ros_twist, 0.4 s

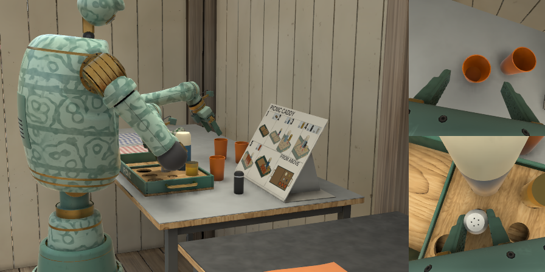R 338 51 71, 37 22 -90, 52 -86 0, 33. L 635 313 127, 56 5 -82, 9 -100 0, 85. Base. Camera -281 -1869 556, 37 91 -19, 93 -37 0

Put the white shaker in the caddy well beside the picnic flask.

right_twist: {linear: {x: 0.000, y: 0.001, z: -0.014}, angular: {x: 0.00, y: 0.00, z: 0.00}}
right_gripper: {position: 0.027}
left_twist: {linear: {x: 0.000, y: 0.000, z: 0.000}, angular: {x: 0.00, y: 0.00, z: 0.00}}
left_gripper: {position: 0.085}
cmd_vel: {linear: {x: 0.000, y: 0.000}, angular: {z: 0.000}}
